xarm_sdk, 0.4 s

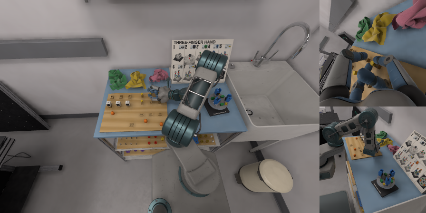R 570 200 46, 45 77 -45, -22 -39 -89, 0, tips 0 -33 158, 15 0 160, 0 -24 98, -14 0 160. Base. Head -2 57. Camera 10 161 731, 55 -2 -83, -3 -100 0
arm.set_servo_cartesian([570.4, 200.1, 46.3, -116.5, -0.1, -29.9])
arm.set_gripper_position(0)
arm.move_thumb(0.0, -32.7, 157.8)
arm.move_index(14.7, 0.0, 159.8)
arm.move_middle(0.0, -23.5, 98.5)
arm.move_ring(-14.2, 0.0, 159.7)
base.move(0.0, 0.0, 0.0)
head.move(-1.9, 56.6)

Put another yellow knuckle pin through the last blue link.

arm.set_servo_cartesian([571.3, 200.7, 45.5, -116.6, 0.0, -29.9])
arm.set_gripper_position(2)
arm.move_thumb(0.0, -32.1, 157.7)
arm.move_index(3.6, 0.0, 154.3)
arm.move_middle(0.0, -23.5, 99.2)
arm.move_ring(-3.9, 0.0, 154.0)
base.move(0.1, 0.0, 0.0)
head.move(-2.0, 56.5)
